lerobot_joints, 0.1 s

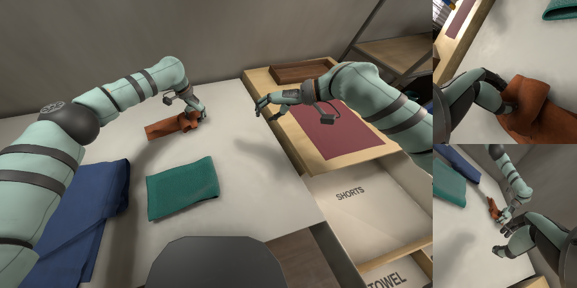R joints 58 67 -31 107 121 -66 -11, 537 -157 892, 9 25 -96, 31 91 26, 30, tips 12 18 104, 18 61 105, 3 61 105. L joints 89 36 -67 59 123 -87 -28, 629 94 778, 0 29 -96, 2 96 29, 31, tips 13 -17 104, 18 -60 105, 3 -60 105. Torso joints 140. Base. Head 0 42. Camera 214 -1 1233, 54 0 -84, 0 -100 0
{"right_j1.pos": 58.1, "right_j2.pos": 66.7, "right_j3.pos": -31.0, "right_j4.pos": 107.2, "right_j5.pos": 120.8, "right_j6.pos": -66.4, "right_j7.pos": -11.4, "right_grip.pos": 37, "right_thumb_x.pos": 12.5, "right_thumb_y.pos": 18.2, "right_thumb_z.pos": 104.4, "right_index_x.pos": 18.1, "right_index_y.pos": 60.6, "right_index_z.pos": 105.2, "right_middle_x.pos": 3.3, "right_middle_y.pos": 60.9, "right_middle_z.pos": 105.4, "left_j1.pos": 89.3, "left_j2.pos": 35.8, "left_j3.pos": -67.4, "left_j4.pos": 58.6, "left_j5.pos": 122.7, "left_j6.pos": -87.3, "left_j7.pos": -28.1, "left_grip.pos": 38, "left_thumb_x.pos": 12.9, "left_thumb_y.pos": -16.9, "left_thumb_z.pos": 104.3, "left_index_x.pos": 17.8, "left_index_y.pos": -60.4, "left_index_z.pos": 105.2, "left_middle_x.pos": 3.3, "left_middle_y.pos": -60.3, "left_middle_z.pos": 105.4, "t1.pos": 140.1, "forward.pos": 0.0, "left.pos": 0.0, "turn_left.pos": 0.0, "pan.pos": -0.1, "tilt.pos": 41.9}

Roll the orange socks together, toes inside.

{"right_j1.pos": 58.1, "right_j2.pos": 66.7, "right_j3.pos": -31.1, "right_j4.pos": 107.2, "right_j5.pos": 120.8, "right_j6.pos": -66.4, "right_j7.pos": -11.4, "right_grip.pos": 37, "right_thumb_x.pos": 12.3, "right_thumb_y.pos": 18.3, "right_thumb_z.pos": 104.4, "right_index_x.pos": 18.1, "right_index_y.pos": 60.6, "right_index_z.pos": 105.2, "right_middle_x.pos": 3.4, "right_middle_y.pos": 60.8, "right_middle_z.pos": 105.4, "left_j1.pos": 90.4, "left_j2.pos": 35.3, "left_j3.pos": -68.9, "left_j4.pos": 58.5, "left_j5.pos": 121.4, "left_j6.pos": -88.4, "left_j7.pos": -26.2, "left_grip.pos": 29, "left_thumb_x.pos": 12.9, "left_thumb_y.pos": -20.9, "left_thumb_z.pos": 104.3, "left_index_x.pos": 17.8, "left_index_y.pos": -55.5, "left_index_z.pos": 105.2, "left_middle_x.pos": 3.3, "left_middle_y.pos": -55.3, "left_middle_z.pos": 105.4, "t1.pos": 140.0, "forward.pos": 0.0, "left.pos": -0.1, "turn_left.pos": 0.0, "pan.pos": -0.1, "tilt.pos": 41.9}
